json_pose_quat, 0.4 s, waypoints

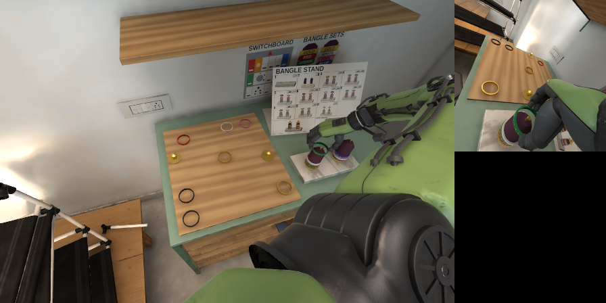R 284 -609 142, 0 0 -100, 78 63 1, 55, tips 13 12 124, 21 82 125, 4 82 125, -13 76 122. Base. Head -37 53. Camera 109 -44 749, 48 -36 -80, -60 -80 0
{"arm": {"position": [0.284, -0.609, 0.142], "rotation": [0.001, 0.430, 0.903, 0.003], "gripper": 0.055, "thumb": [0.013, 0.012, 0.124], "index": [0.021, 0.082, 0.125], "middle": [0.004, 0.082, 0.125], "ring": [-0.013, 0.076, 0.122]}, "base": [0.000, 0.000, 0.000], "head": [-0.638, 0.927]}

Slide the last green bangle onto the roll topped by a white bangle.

{"arm": {"position": [0.283, -0.608, 0.125], "rotation": [0.001, 0.488, 0.873, 0.003], "gripper": 0.040, "thumb": [0.013, 0.019, 0.124], "index": [0.021, 0.076, 0.125], "middle": [0.004, 0.080, 0.125], "ring": [-0.013, 0.077, 0.122]}}
